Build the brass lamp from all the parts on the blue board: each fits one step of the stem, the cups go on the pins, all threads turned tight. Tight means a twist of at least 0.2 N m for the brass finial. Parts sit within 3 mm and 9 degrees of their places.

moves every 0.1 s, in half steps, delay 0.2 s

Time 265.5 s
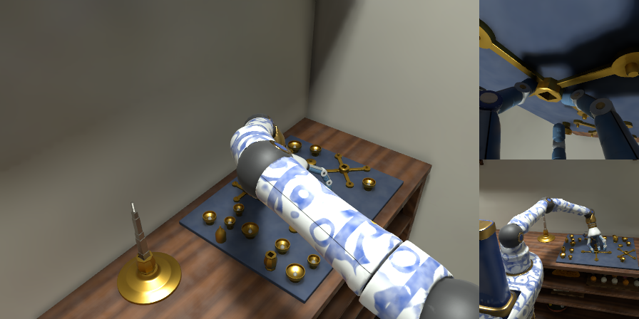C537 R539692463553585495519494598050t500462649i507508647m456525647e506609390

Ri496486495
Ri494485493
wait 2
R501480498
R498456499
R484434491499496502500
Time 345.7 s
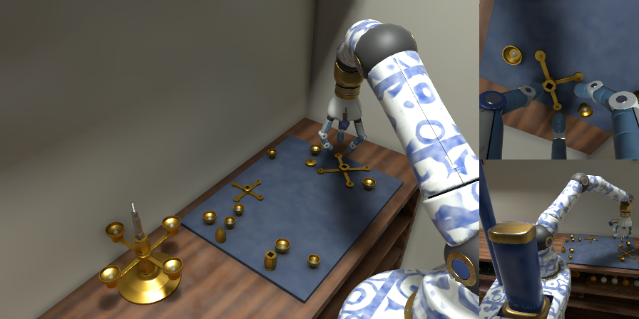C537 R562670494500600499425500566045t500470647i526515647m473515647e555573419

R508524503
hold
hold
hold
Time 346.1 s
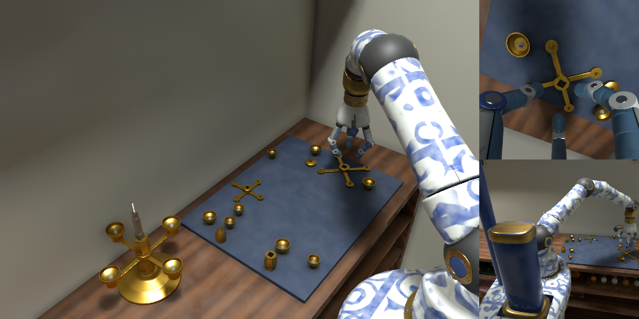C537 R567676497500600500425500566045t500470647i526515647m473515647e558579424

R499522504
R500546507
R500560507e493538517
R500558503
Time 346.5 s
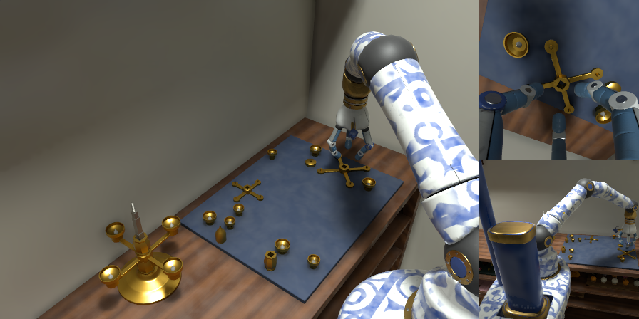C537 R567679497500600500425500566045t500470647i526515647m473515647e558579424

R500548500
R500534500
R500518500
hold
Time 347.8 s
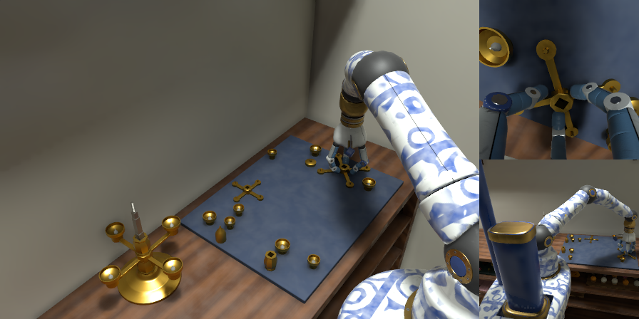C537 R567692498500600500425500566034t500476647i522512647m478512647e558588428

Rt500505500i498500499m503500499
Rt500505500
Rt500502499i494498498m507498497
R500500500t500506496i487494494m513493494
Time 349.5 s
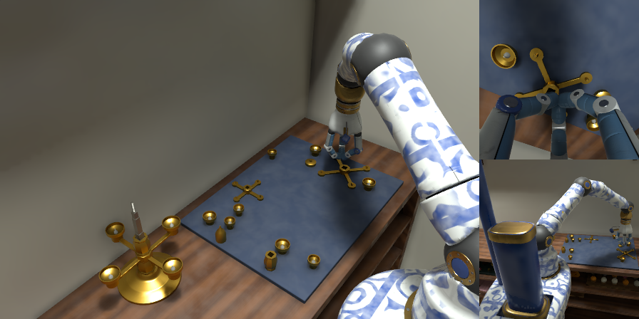C537 R562679494500600501425500566000t500492642i506503641m494503641e555578422

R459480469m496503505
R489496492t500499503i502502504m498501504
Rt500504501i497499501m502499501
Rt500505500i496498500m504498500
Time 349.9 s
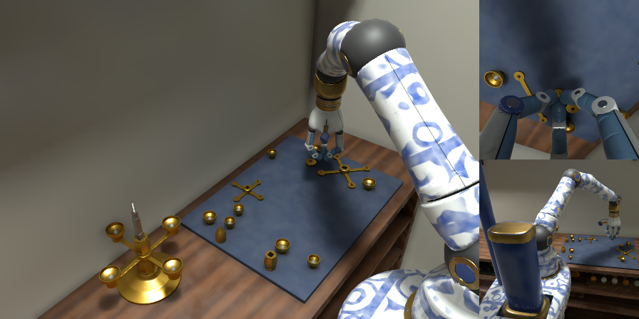C537 R547670483500600501425500566006t500488647i510505646m491505646e548568412

Rt500501500i500499500m501500500
R516504511t500492500i507504500m493504500
R539510525500498500500t500488499i512507499m488507499
R563518539500494500500t500482500i515509500m484509500
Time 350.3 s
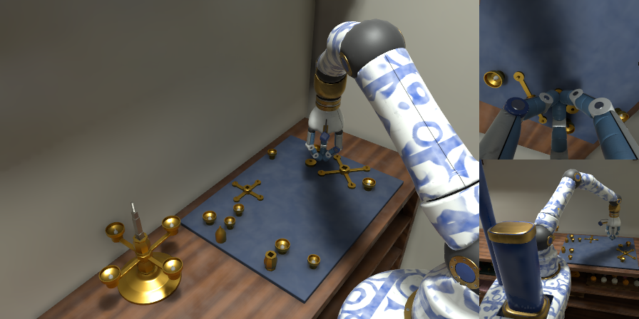C537 R547671483500600500425500566002t500491647i508505647m492505647e548568412

R581522552500492500500t500484500i514508500m486508500
R576520548500492500500
R560516537
R532508520502498501500
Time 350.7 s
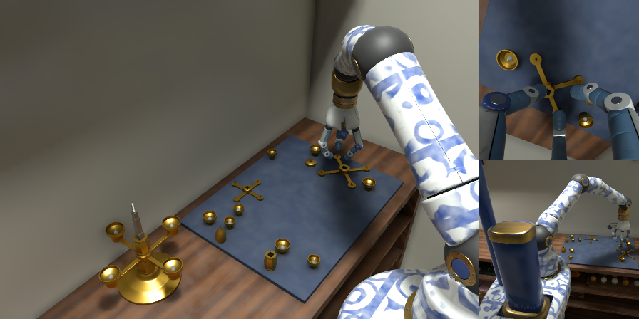C537 R561674493500600500422500563039t500472647i523513647m477514646e554574419

R511504508
hold
hold
R499522502
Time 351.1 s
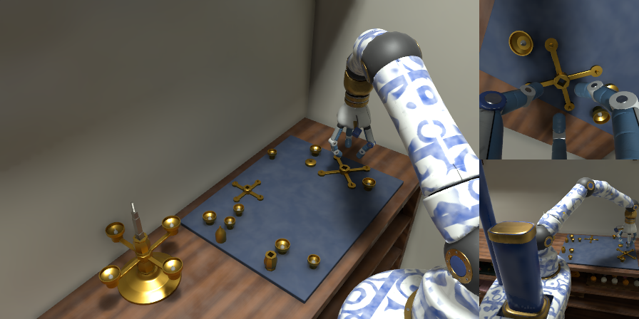C537 R567676496500600500421500561045t500469647i526515647m474515646e559578424

R499546502501498498500
R497558500
R498556499
R500546500
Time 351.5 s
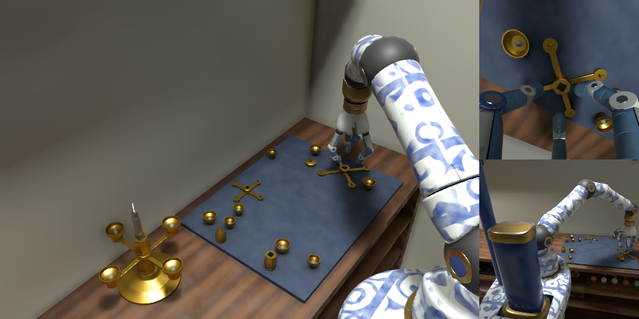C537 R567682497500600500421500561045t500469647i526515647m474515646e559580425

R500534500
R500518500
hold
hold
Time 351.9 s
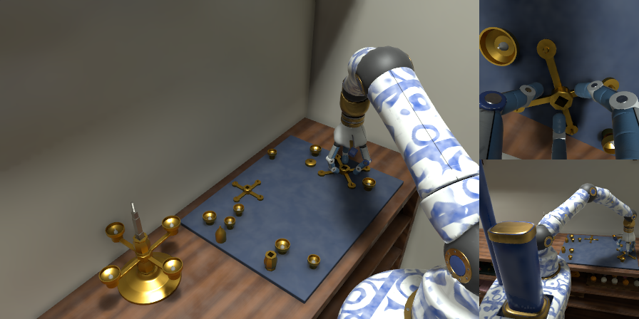C537 R567691497500600500421500561045t500469647i526515647m474515646e559586427

hold
Rt500503500i498499500m502499500
Rt500506500i496498500m504498500
hold
Rt500506500i496498500m504498500
Rt500505500i496497500m504498500
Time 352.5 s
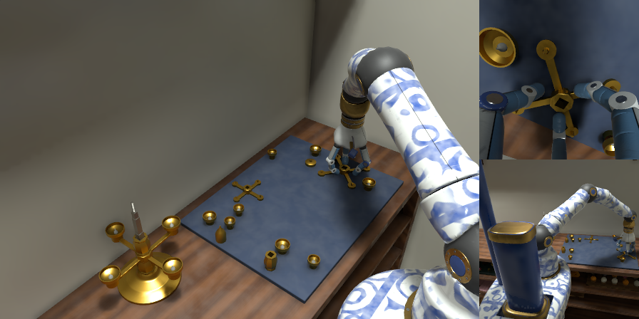C537 R567692496500600500421500561041t500472647i525514647m475515646e559586428

Rt500505500i496497500m504498500
Rt500505500i495498500m505498500
Rt500505500i495498500m505498500
Rt500505500i499500500m505498500
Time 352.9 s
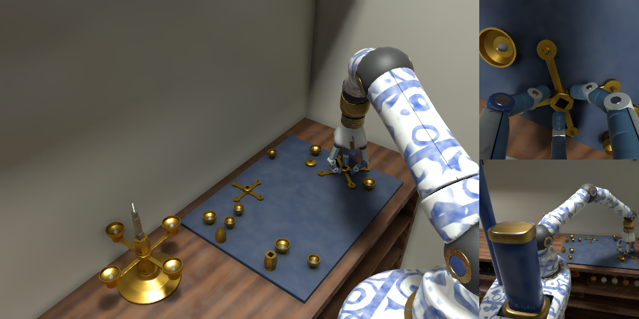C537 R567692496500600500421500561031t500479647i521511647m478512647e559586428

Rt500501499i498499499m502500499
Rt500505497i491496496m509496496
Rt500510495i485492493m514493493
Rt500513493i481490490m519490490
Rt500513494i482491491
Rm518491491
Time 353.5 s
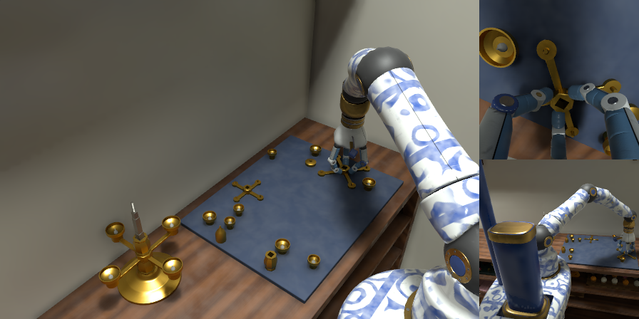C537 R567692496500600500421500561024t500483646i519510647m480510647e559586428

Rt500511495
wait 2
R498474499
R493448495e490470483
R474430482
R451424466
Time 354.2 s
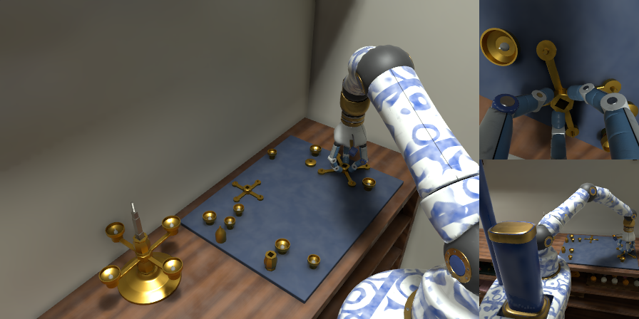C537 R567689496500600500421500561023t500484646i519510647m481510647e559585427

R428430450
R413442436
R403450430
R397452428
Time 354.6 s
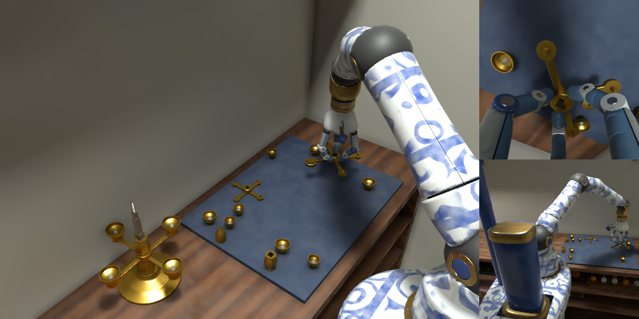C537 R555674488500600501421500561023t500484646i519510647m481510647e553573418

R397452428
R396454425e458464431
R396454425
R396454425
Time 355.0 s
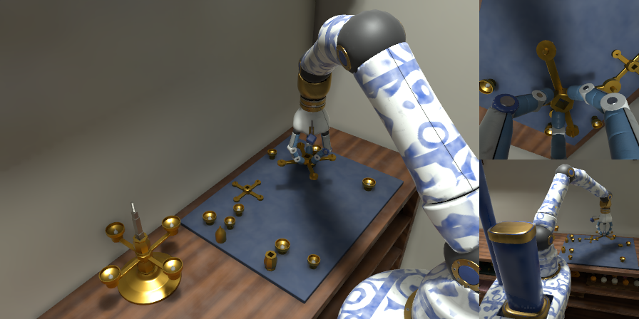C537 R534664473501600501421500561023t500484646i519510647m481510647e544562404

R397454428
R397452428i482492491m519492491
R397454428
R398454426500500500500
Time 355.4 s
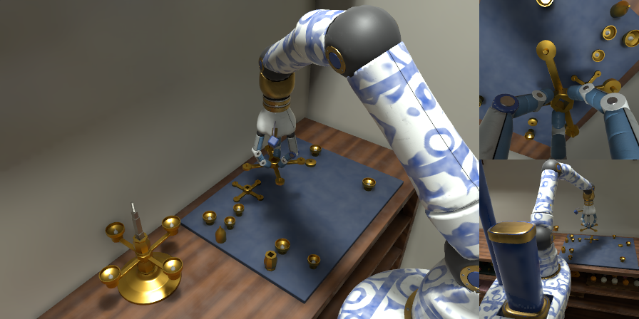C537 R512655457501600501421500561023t500484646i519509647m481510647e537556390

R398454426
R398452426
R398454426e471508461
R398456429e468514463
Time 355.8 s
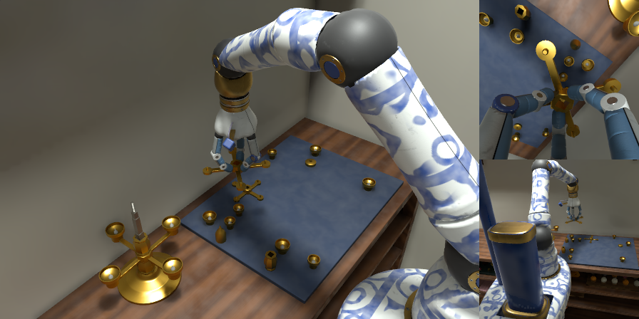C537 R490645442501600501421500561023t500484646i519510647m481510647e533554380

R397456428
R398454426
R398454426i481493491
R401458428
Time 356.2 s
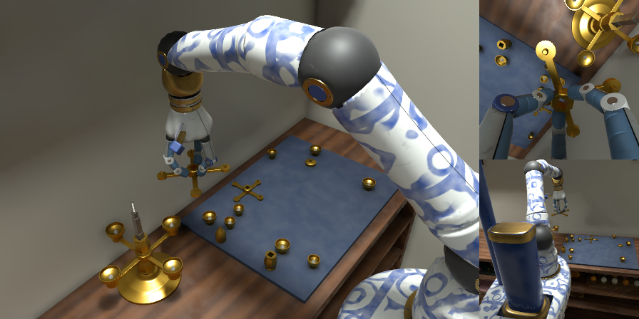C537 R469636426502600501421501561023t500484646i519509647m481510647e527556372

R408472433
R421486442
R447508461
R472524481
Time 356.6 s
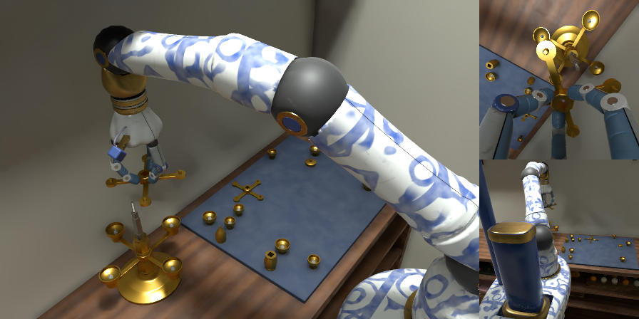C537 R448628412502600501421501561023t500484646i519510647m481510647e518564369

R490520493
hold
hold
hold
